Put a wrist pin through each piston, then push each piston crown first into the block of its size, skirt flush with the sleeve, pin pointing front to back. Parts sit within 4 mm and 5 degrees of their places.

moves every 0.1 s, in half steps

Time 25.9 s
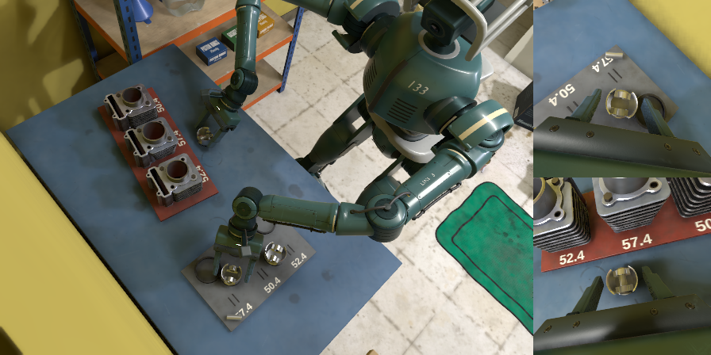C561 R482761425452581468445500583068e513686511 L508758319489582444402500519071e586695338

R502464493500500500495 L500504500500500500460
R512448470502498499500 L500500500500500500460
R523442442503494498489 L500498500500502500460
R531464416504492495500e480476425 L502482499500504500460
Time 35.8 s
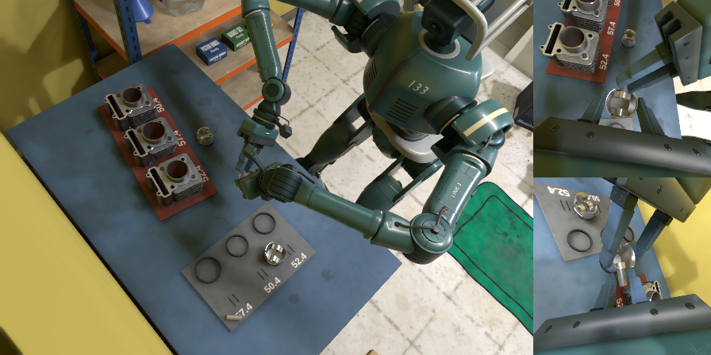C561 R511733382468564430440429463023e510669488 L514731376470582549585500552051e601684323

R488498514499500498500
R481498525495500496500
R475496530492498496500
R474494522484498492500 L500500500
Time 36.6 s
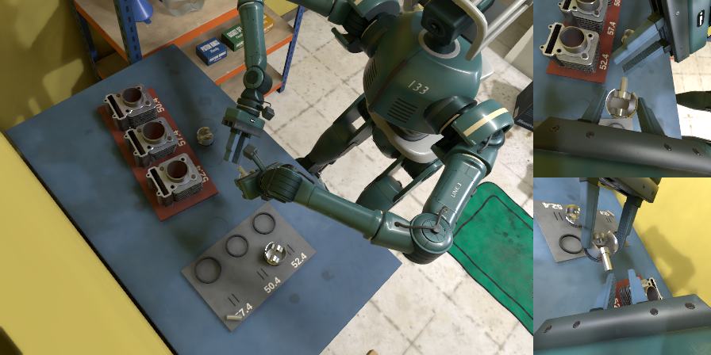C561 R503731387475553419433430475023e511677502 L514731376470582549585500552051e601684323

R510498480e495520491
R515502476
R515504476
R514504479
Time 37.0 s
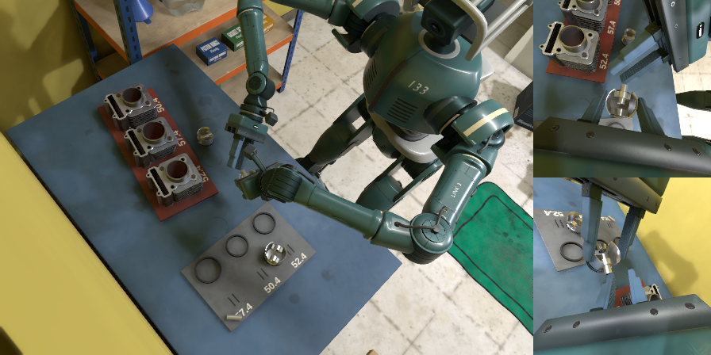C561 R506732382476552418433430475023e510680499 L515731376470582549586500552051e601684323

R510504487501500502500
R508498491506494505500
R510496493510488507500
R508496491510486507500
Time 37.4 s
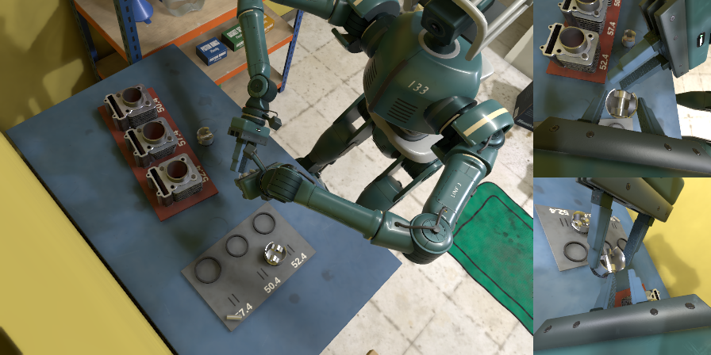C561 R508731380479555420437429468023e510677495 L514731376470582549586500552051e601684323

R507498492509490505500
R502500496505494504500
R500500500
R493500510
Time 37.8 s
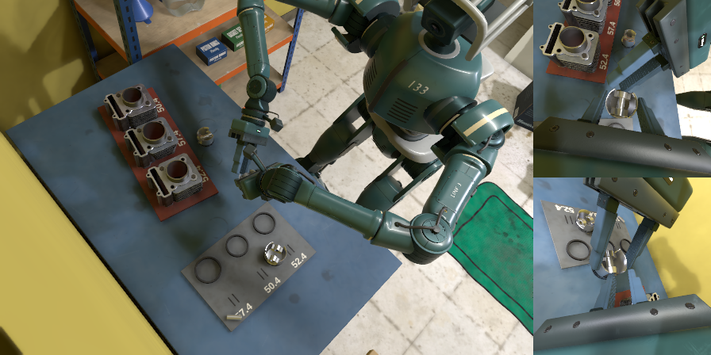C561 R508731379481558421440429463023e510673493 L514731376470582549585500552051e601684323

R485500524
R478500537e508482534
R473500544e510480540
R482498529e507492525
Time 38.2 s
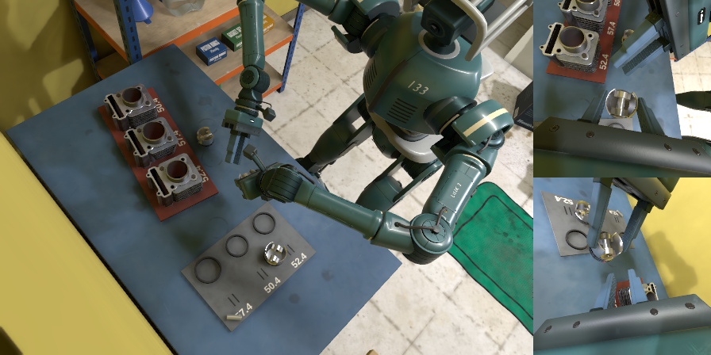C561 R503731387480558421440429463023e511671499 L514731376470582549586500552051e601684323

hold
hold
hold
R498500501
hold
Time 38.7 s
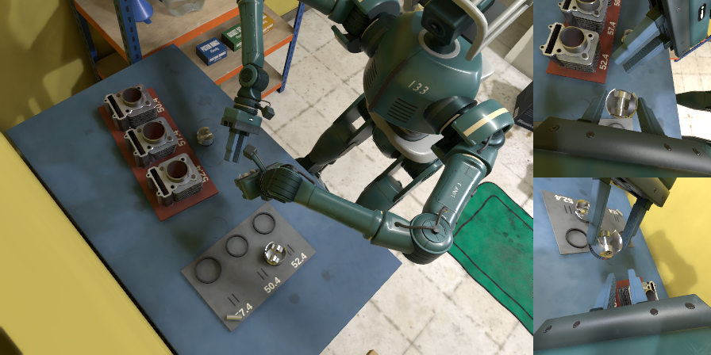C561 R503731388481558421440429463023e512671501 L514731376470582549585500552051e601684323

hold
hold
L507504502500492500500
L515508503500480500500
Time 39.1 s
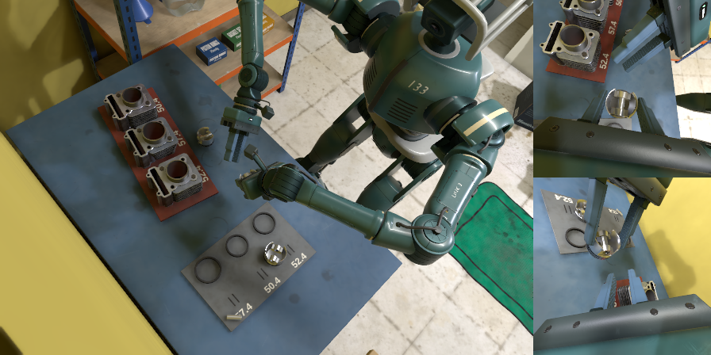C561 R503731388481558421440429463023e512670501 L515732377468582548583500556051e602684323

L525514506500466500500
L533518507500456500500
L540522510501450502500
L544524511501446502500
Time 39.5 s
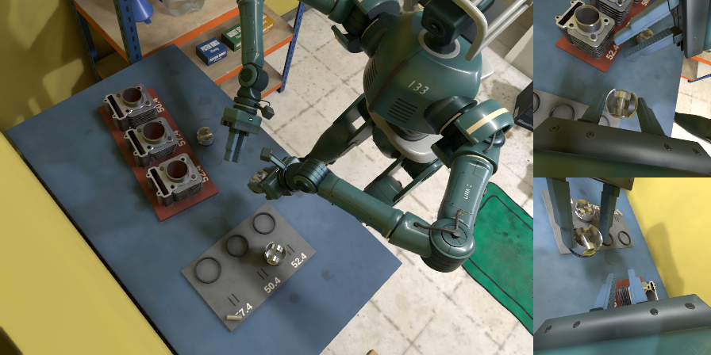C561 R503731388481558421440429463023e512670501 L523736378453581534560501580051e609680319

L547524512502444499500
L546524510500442497500
L546526507502442499500
L547526509503442500500
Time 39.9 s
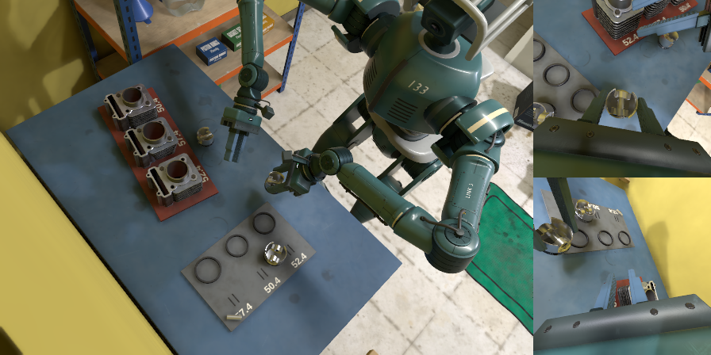C561 R503731388481558421440429463023e512670501 L533742380444582512521500598051e610678318

L545524509501442502500e474526512
L546524510500442500500e463526518
L549526508502442499500e458530525
L552526508502442499500e453532531
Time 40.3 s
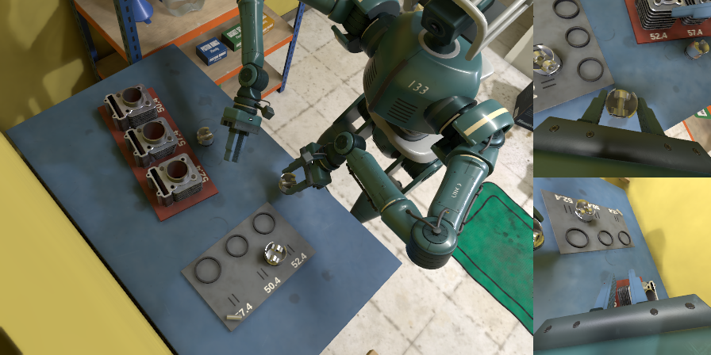C561 R503731388481558421440429463023e512670501 L544747382444582488478500598051e604684321

L552526508500442500500e450538536
L550528509500444500500e450544541
L533538507500462500500e466542531
L521548504502480499500e485540519
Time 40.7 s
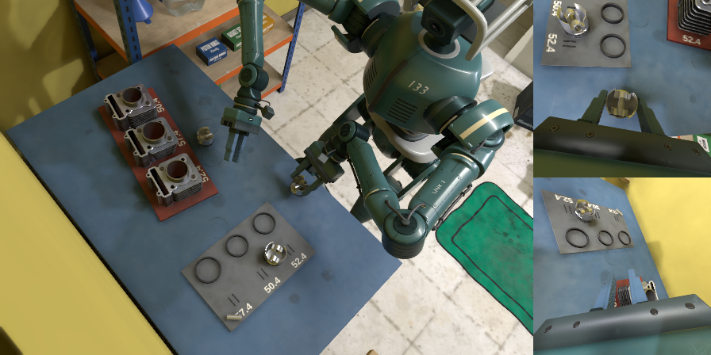C561 R503731388481558421440429463023e512671501 L553755384451581469447500585051e595693329

L508540501502490499500e495528509
L503526500e496512505
Le500508503
L500504500500500500519
